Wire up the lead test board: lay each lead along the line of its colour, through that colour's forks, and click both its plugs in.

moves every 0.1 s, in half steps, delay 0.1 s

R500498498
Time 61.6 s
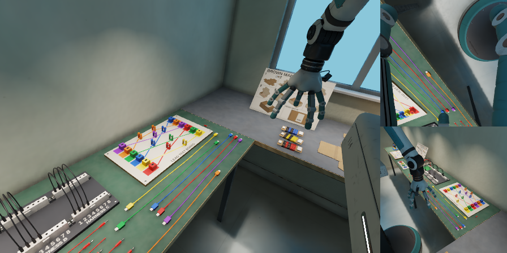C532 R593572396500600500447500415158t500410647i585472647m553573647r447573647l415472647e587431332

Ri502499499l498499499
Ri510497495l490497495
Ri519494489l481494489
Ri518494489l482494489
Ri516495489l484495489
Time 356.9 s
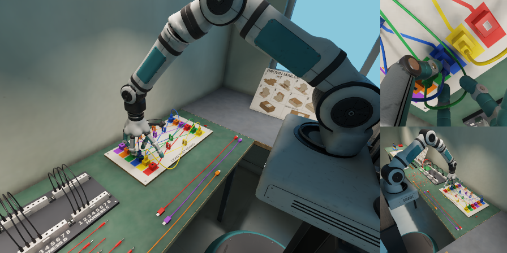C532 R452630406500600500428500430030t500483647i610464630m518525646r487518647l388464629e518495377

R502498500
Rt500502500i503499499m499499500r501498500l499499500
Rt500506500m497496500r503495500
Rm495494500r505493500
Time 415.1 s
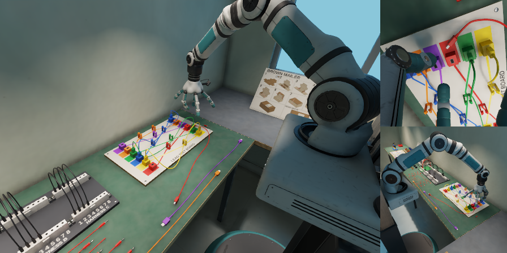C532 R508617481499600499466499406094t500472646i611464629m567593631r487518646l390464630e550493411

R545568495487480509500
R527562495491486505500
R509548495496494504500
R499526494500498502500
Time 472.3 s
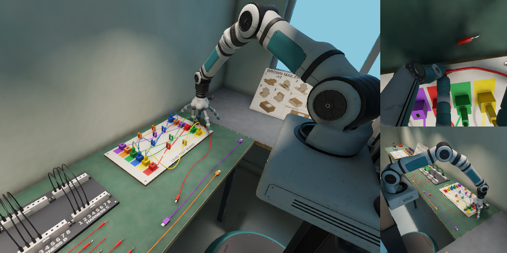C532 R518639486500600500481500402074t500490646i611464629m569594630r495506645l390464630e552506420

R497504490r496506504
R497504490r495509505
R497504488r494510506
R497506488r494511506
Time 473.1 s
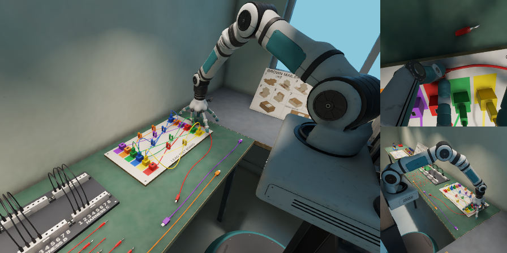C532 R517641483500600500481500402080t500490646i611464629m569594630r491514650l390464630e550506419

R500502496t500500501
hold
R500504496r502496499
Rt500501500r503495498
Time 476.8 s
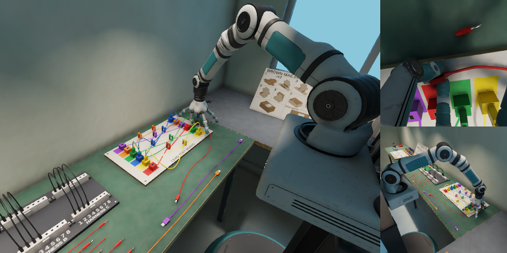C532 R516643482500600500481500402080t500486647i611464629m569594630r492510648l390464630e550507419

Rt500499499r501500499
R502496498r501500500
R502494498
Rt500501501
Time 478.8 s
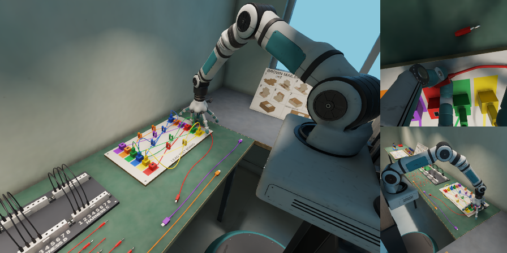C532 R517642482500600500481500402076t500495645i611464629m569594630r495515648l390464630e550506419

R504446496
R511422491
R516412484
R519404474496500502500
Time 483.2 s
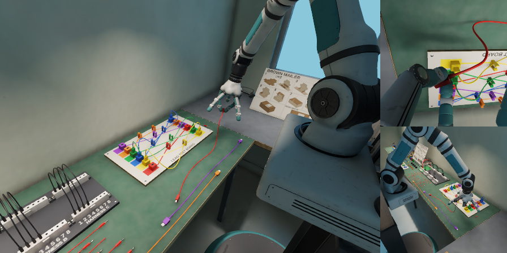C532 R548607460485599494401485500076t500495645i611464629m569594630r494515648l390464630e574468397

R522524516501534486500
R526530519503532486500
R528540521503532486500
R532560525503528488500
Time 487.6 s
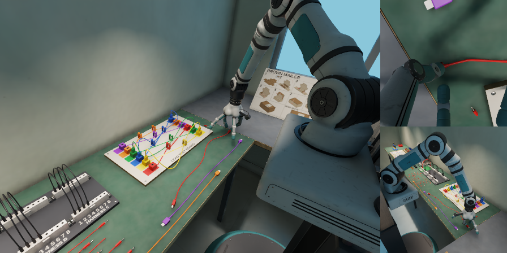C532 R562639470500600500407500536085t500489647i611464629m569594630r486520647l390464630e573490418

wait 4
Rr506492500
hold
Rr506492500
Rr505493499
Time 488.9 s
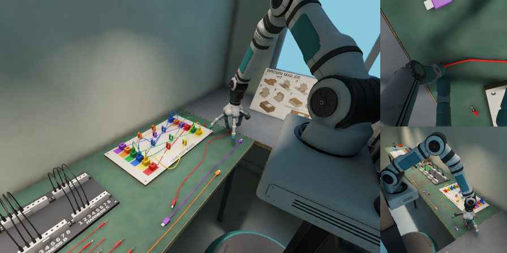C532 R562639470500600500407500536076t500490647i611464629m569594630r494508646l390464630e573490418

R506504501502496500500
R510512503502492500500
R508508503
hold
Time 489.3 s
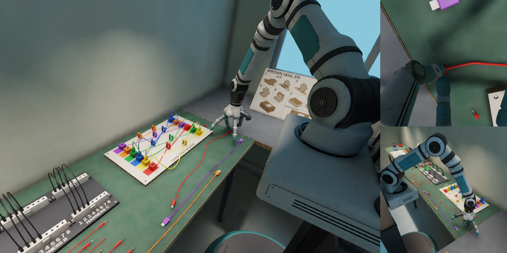C532 R563641471500600500406500533075t500490647i611464629m569594630r494508646l390464630e573491418

hold
hold
R500504496
R502508496
R502506498
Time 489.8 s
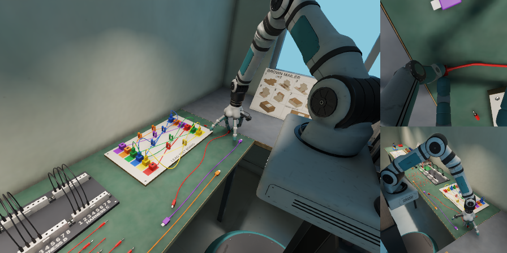C532 R563642471500600500406500533075t500490647i611464629m569594630r494508646l390464630e573491419

R500502498
R498502500r499501501
R496502502r498501502
R494502501r498503503
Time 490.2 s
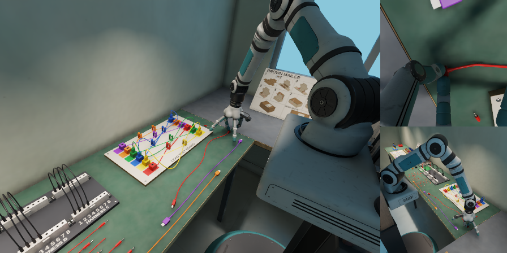C532 R563642471500600500406500533074t500490647i611464629m569594630r495506645l390464630e573492419

R494502503r496506505
R494504503r495510506
R494506503r493514507
R494508503r491518508
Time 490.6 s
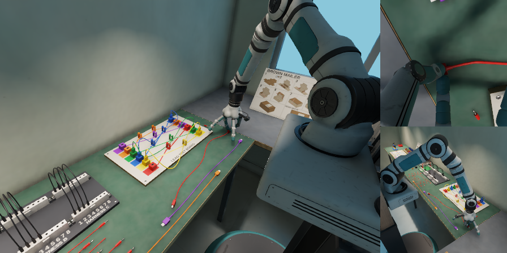C532 R561642472500600501406500533073t500490647i611464629m569594630r496505646l390464630e572493420

R494508501r491515506
R494500503r501498499
R496498504r505490495
R498500502r506488495
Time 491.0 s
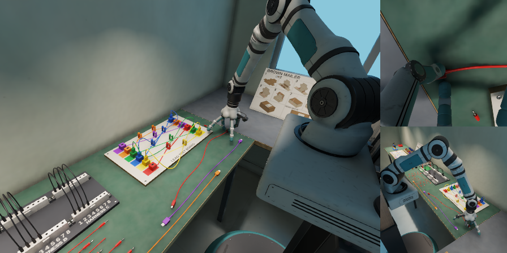C532 R559644473500600500405500533083t500490647i611464629m569594630r489518652l390464630e571494420

R498500502r504493496
R498500500t500501500r503496498
Rr504494496
Rt500503499r504492495
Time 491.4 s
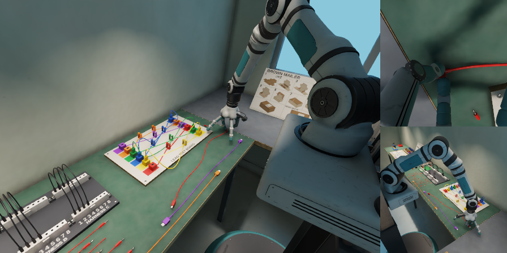C532 R559644474500600500406500533077t500489647i611464629m569594630r493510648l390464630e571495421

Rt500504498r504492494
Rt500505498r503492495
Rt500506497r502494497
Rt500507496r501495499
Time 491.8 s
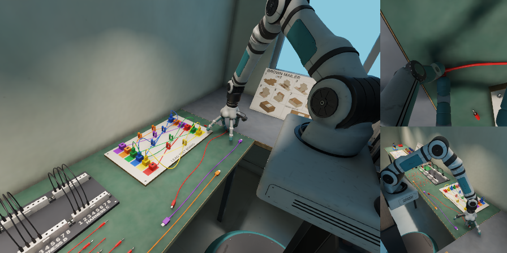C532 R559644474500600500406500533075t500489647i611464629m569594630r495507645l390464630e571495421

hold
hold
hold
hold
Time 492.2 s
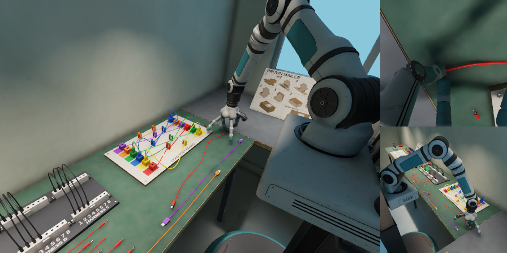C532 R559644474500600500406500533074t500491646i611464629m569594630r495507647l390464630e571495421

hold
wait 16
R500500498t500498501r499501500
R500498498t500497502r498502500
R502494496t500496503r497502500
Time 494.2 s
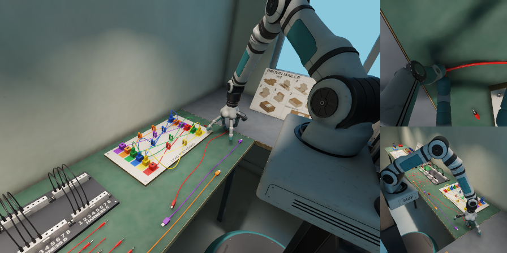C532 R559643474500600500406500533075t500491646i611464629m569594630r495508647l390464630e571495421

R505490494
Rt500499500r499500500
Rt500502499r501499500
Rt500502498
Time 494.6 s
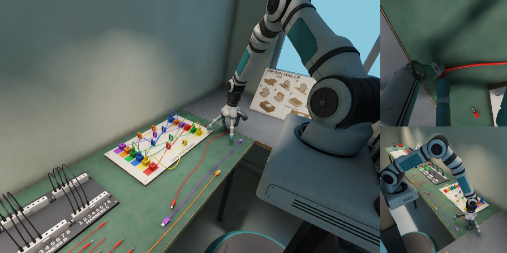C532 R559642473500600500406500533078t500488648i611464629m569594630r492509647l390464630e571493420

Rt500502499
hold
hold
Rr501500500
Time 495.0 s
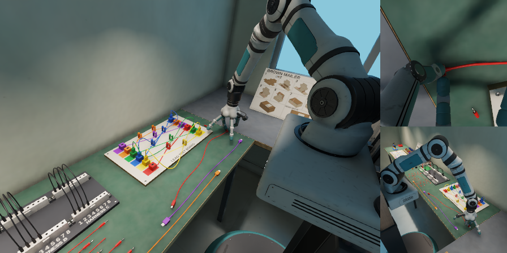C532 R559642473500600500406500533076t500490647i611464629m569594630r493508647l390464630e571494420

hold
Rt500495500r497505501
Rt500493500
Rt500493499
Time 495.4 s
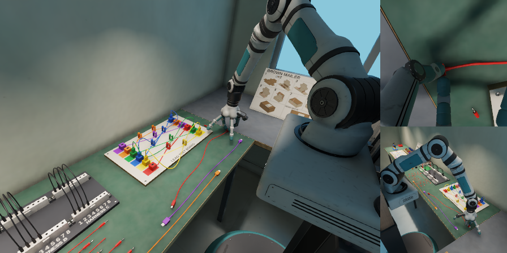C532 R559642473500600500406500533079t500487647i611464629m569594630r493510647l390464630e571494420

Rt500494500r497504500
Rr497504500
Rr497504500
Rr498502500
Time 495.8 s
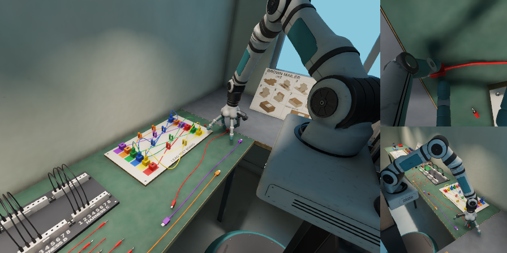C532 R559642473500600500406500533087t500480647i611464629m569594630r489515647l390464630e571494420

hold
hold
hold
hold
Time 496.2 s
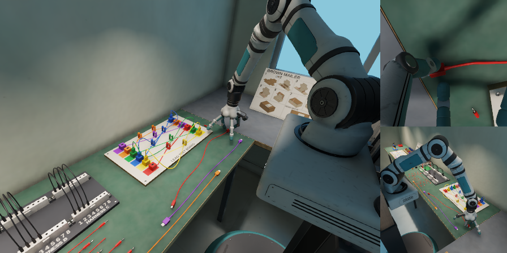C532 R559642473500600500406500533089t500480647i611464629m569594630r488516647l390464630e571494420

hold
hold
hold
hold
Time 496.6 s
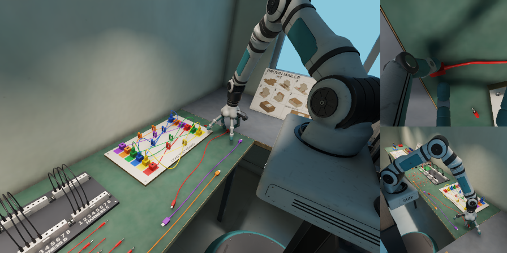C532 R559642473500600500406500533089t500480647i611464629m569594630r488516647l390464630e571494420

hold
hold
hold
hold
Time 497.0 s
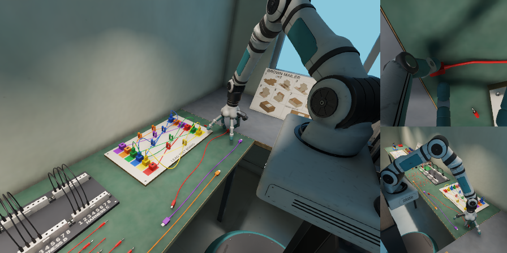C532 R559642473500600500406500533089t500480647i611464629m569594630r488516647l390464630e571494420

hold
hold
hold
hold
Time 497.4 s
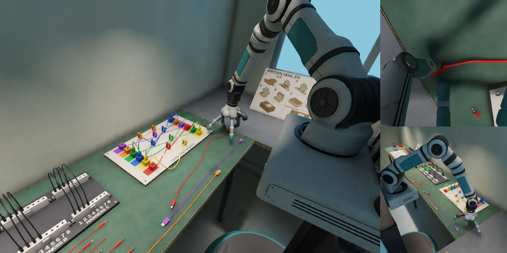C532 R559642473500600500406500533089t500480647i611464629m569594630r488516647l390464630e571494420

hold
hold
hold
hold
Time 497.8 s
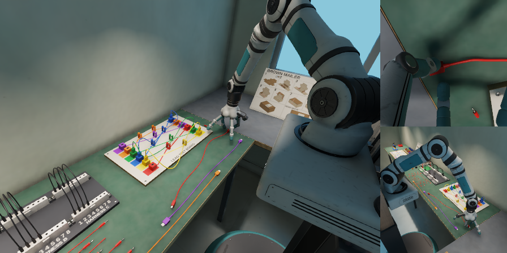C532 R559642473500600500406500533089t500480647i611464629m569594630r488516647l390464630e571494420

hold
hold
hold
R502498498496506496500
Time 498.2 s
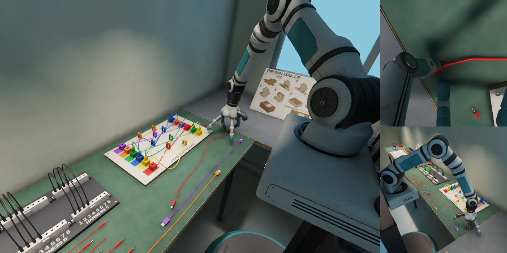C532 R559642473500600500406500533089t500480647i611464629m569594630r488516647l390464630e571494420

R502502498495512493500
R500514498496508496500
R500520496
R500514498
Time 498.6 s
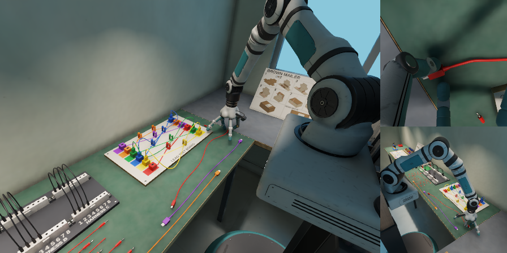C532 R559645473503600497408504538089t500480647i611464629m569594630r488516647l390464630e570496421

R500506498500500500500
Rr499501500
Rr498502501
Rr498503501
Rr497504502
Rt500508501r498503502
R502500496t500508500r503496500
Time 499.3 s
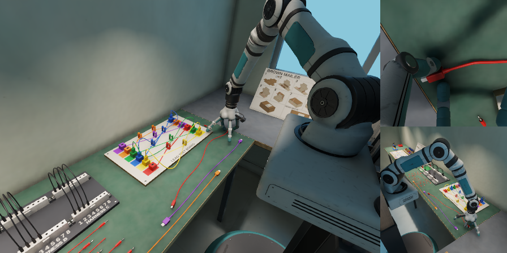C532 R559646474503600497408504538088t500480647i611464629m569594630r488516646l390464630e570497422

Rt500509500r505494498
Rt500509499r504494498
Rt500510498
Rt500511497
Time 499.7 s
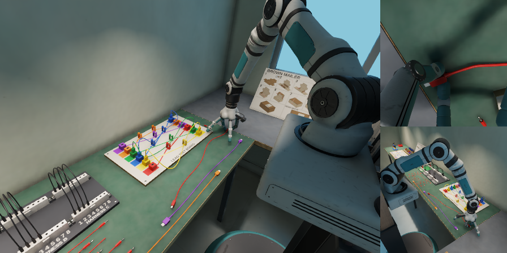C532 R560646473503600497408504538079t500489648i611464629m569594630r492512645l390464630e570497422

Rt500512494r502497499
Rt500511493
Rt500506494
Rt500500497r503495499
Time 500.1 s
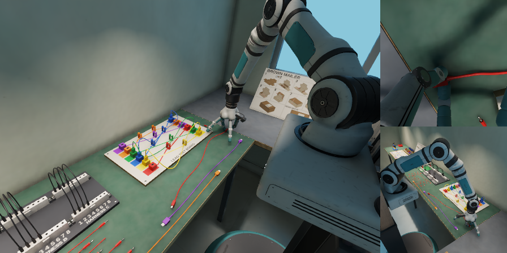C532 R560646473503600497408504538076t500495647i611464629m569594630r491514646l390464630e570497422

Rt500497498
Rt500498498
hold
Rt500503500
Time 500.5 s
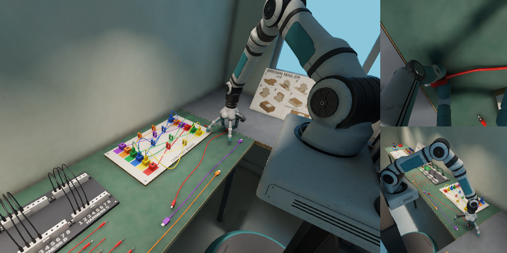C532 R559646474503600498408504538078t500491645i611464629m569594630r492512646l390464630e570497422

Rt500508499
Rt500509498
hold
Rt500506497
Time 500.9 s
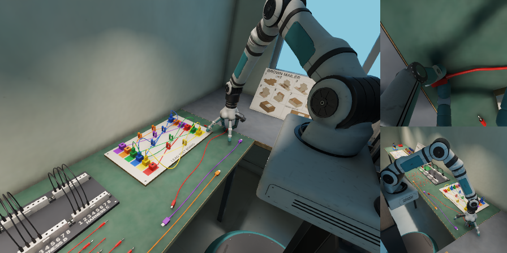C532 R559646474503600498408504538077t500492647i611464629m569594630r492512647l390464630e570497422

hold
R500500496
R500496496
R500490496
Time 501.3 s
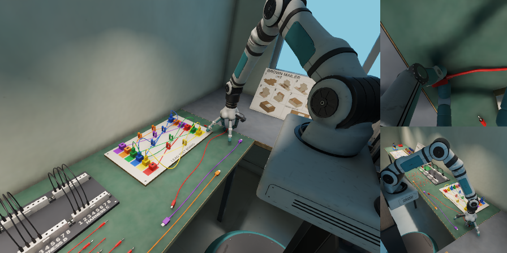C532 R560646473503600497408504538077t500493646i611464629m569594630r492513647l390464630e570497422

R500484498
R500476498
R502474498
R502482498
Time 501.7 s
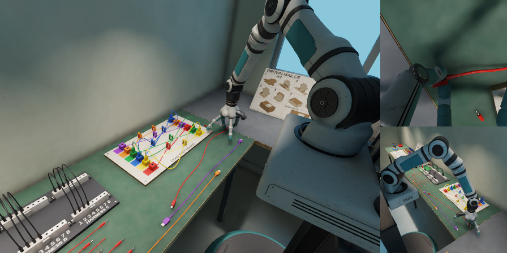C532 R559642473503600497408504538077t500493646i611464629m569594630r491514648l390464630e570495420

hold
R500498498
hold
R500494498500504500500
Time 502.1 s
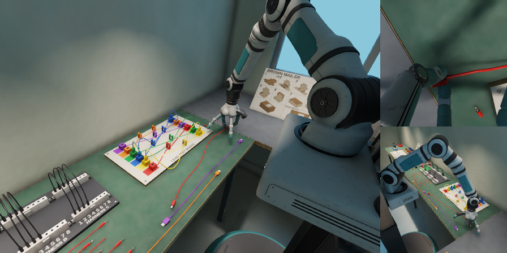C532 R560641473503600497408504538077t500493646i611464629m569594630r491514648l390464630e571493420

R502480496496516498500
R503464494491530493500
R505450492487544491500
R505442490483554490500
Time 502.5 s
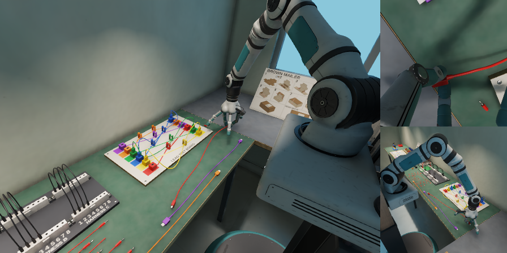C532 R560636473506600492415509552077t500493646i611464629m569594630r492514648l390464630e571492419

R507440491483558492500
R507438493483556494500
R507438491480556496500
R507438491478556500500
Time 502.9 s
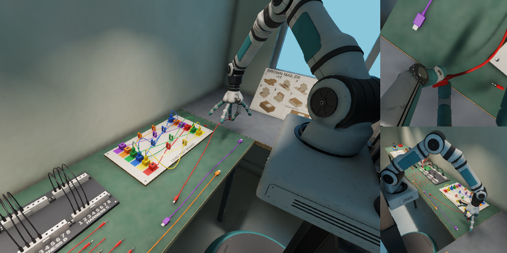C532 R561622470504597476445522581077t500494646i611464629m569594630r492514648l390464630e573488417

R507438491477556504500
R507438489479556506500
R507438489479556506500
R507438489479556506500
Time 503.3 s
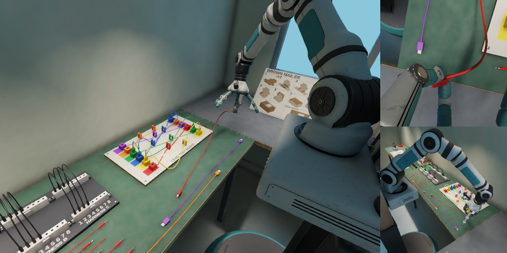C532 R562609468488592463483535592077t500494646i611464629m569594630r492514648l390464630e578485415

R507440489479556508500
R505440486479554510500
R508440485479554510500
R507442487479552508500
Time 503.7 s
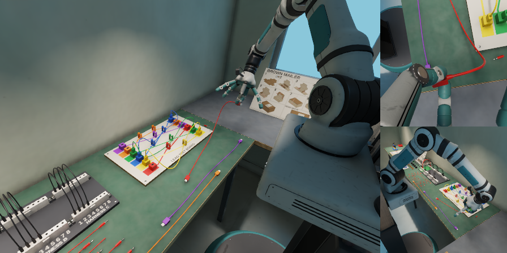C532 R563596466466584458518550585077t500494646i611464629m569594630r492514648l390464630e585481412

R505452488483544506500
R503464490487532505500
R501480494494516503500
R500494498
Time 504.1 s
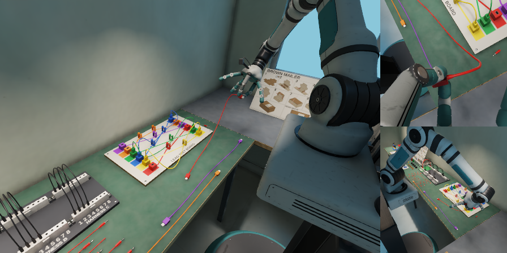C532 R563586464451578461539560570077t500494646i611464629m569594630r491514648l390464630e590476408

R500498498500500500500
hold
hold
hold
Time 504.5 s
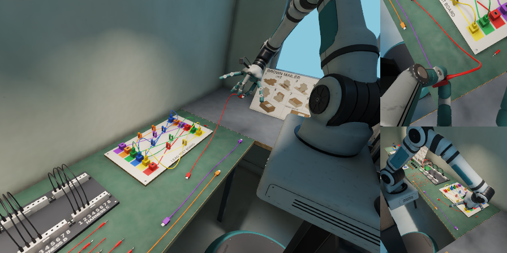C532 R563586464450578461540560569077t500494646i611464629m569594630r491514648l390464630e591475407

hold
hold
hold
hold
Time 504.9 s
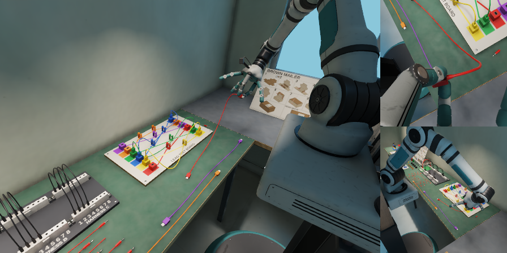C532 R563586464450578461540560569077t500494646i611464629m569594630r491514648l390464630e591475407

hold
R505514509504484496500
R510532519509468495500
R513548530511454493500
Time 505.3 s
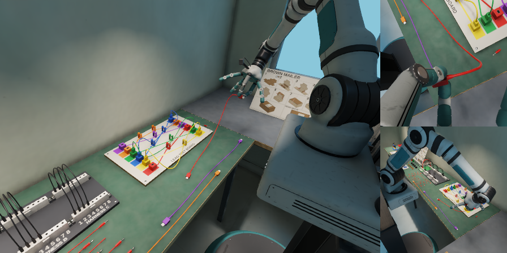C532 R564588466455579459535558574077t500494646i611464629m569594630r491514648l390464630e590477409

R517554534513446491500
R517558534515444492500
R515556532515444492500
R513552531515442493500
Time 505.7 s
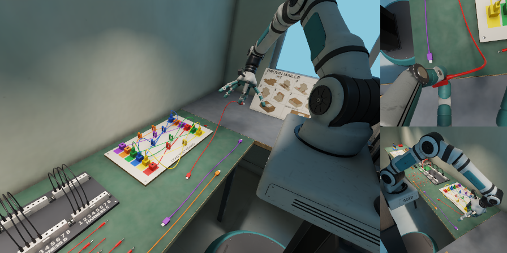C532 R568601473477585453505549587077t500494646i611464629m569594630r491514648l390464630e586487418

R511548531513442495500
R509544527508442497500
R507538525506440497500
R505534525504440498500
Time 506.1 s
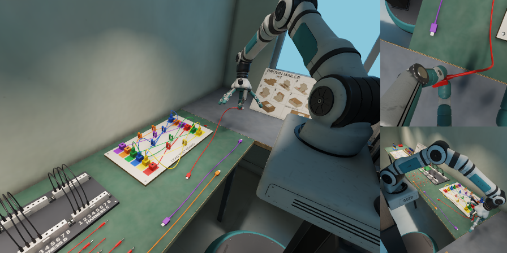C532 R571612480501589455467543584077t500494646i611464629m569594630r491514648l390464630e580498424

R502530522502442498500
R502530520502442498500
R500528520502440500500
R498526522502440502500
